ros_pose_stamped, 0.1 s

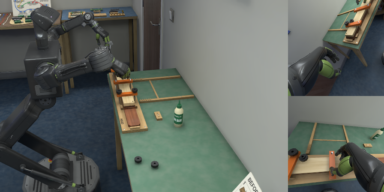R 448 -10 118, 9 42 -90, 91 -40 -10, 28, tips 15 17 124, 15 76 125, 7 43 74, -10 40 66, -22 39 59. L 371 439 152, 0 0 -100, -82 57 0, 26, tips 15 -26 124, 24 -67 126, 6 -67 126, -10 -40 66, -21 -39 59. Base. Camera 235 -1685 916, 17 86 -48, 98 -20 0
right_pose: {position: {x: 0.4480, y: -0.0098, z: 0.1177}, orientation: {x: -0.822, y: -0.525, z: -0.154, w: 0.157}}
right_gripper: {position: 0.0283}
right_thumb: {thumb_x: 0.0150, thumb_y: 0.0166, thumb_z: 0.1245}
right_index: {index_x: 0.0151, index_y: 0.0762, index_z: 0.1254}
right_middle: {middle_x: 0.0065, middle_y: 0.0435, middle_z: 0.0738}
right_ring: {ring_x: -0.0098, ring_y: 0.0402, ring_z: 0.0659}
right_little: {little_x: -0.0215, little_y: 0.0394, little_z: 0.0595}
left_pose: {position: {x: 0.3708, y: 0.4390, z: 0.1523}, orientation: {x: -0.462, y: 0.887, z: -0.001, w: 0.000}}
left_gripper: {position: 0.0260}
left_thumb: {thumb_x: 0.0145, thumb_y: -0.0262, thumb_z: 0.1240}
left_index: {index_x: 0.0238, index_y: -0.0672, index_z: 0.1256}
left_middle: {middle_x: 0.0059, middle_y: -0.0673, middle_z: 0.1257}
left_ring: {ring_x: -0.0097, ring_y: -0.0404, ring_z: 0.0659}
left_little: {little_x: -0.0209, little_y: -0.0394, little_z: 0.0594}
base: {forward: 0.0000, left: 0.0000, turn_left: 0.000}

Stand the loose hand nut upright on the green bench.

right_pose: {position: {x: 0.4650, y: 0.0468, z: 0.1162}, orientation: {x: -0.745, y: -0.594, z: -0.216, w: 0.214}}
right_gripper: {position: 0.0207}
right_thumb: {thumb_x: 0.0160, thumb_y: 0.0226, thumb_z: 0.1235}
right_index: {index_x: 0.0161, index_y: 0.0682, index_z: 0.1244}
right_middle: {middle_x: 0.0065, middle_y: 0.0435, middle_z: 0.0736}
right_ring: {ring_x: -0.0099, ring_y: 0.0399, ring_z: 0.0652}
right_little: {little_x: -0.0214, little_y: 0.0397, little_z: 0.0597}
left_pose: {position: {x: 0.3710, y: 0.4389, z: 0.1517}, orientation: {x: -0.462, y: 0.887, z: 0.000, w: 0.000}}
left_gripper: {position: 0.0265}
left_thumb: {thumb_x: 0.0147, thumb_y: -0.0261, thumb_z: 0.1241}
left_middle: {middle_x: 0.0059, middle_y: -0.0680, middle_z: 0.1256}
left_ring: {ring_x: -0.0097, ring_y: -0.0406, ring_z: 0.0659}
left_little: {little_x: -0.0214, little_y: -0.0394, little_z: 0.0589}
base: {forward: 0.0000, left: 0.0001, turn_left: 0.000}
